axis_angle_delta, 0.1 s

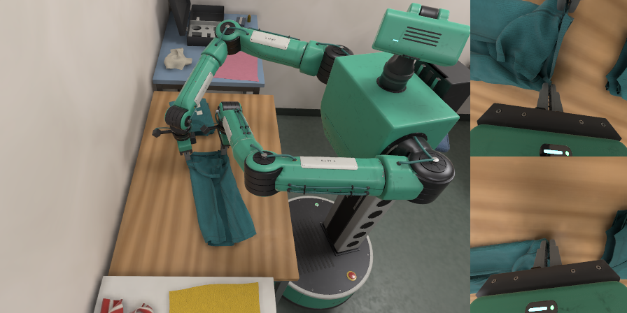R 619 -237 43, -9 0 -100, 0 -100 0, 6. L 473 -233 43, 9 1 -100, -1 -100 -1, 3. Base. Camera 684 582 999, -20 -62 -76, -97 25 5

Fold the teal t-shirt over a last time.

right position: -0.1 1.9 2.0; gripper: 0.7
left position: -0.1 1.8 1.9; rotation: -0.24 0.91 0.33 0.1; gripper: 0.0
base: 0.0 0.0 0.0
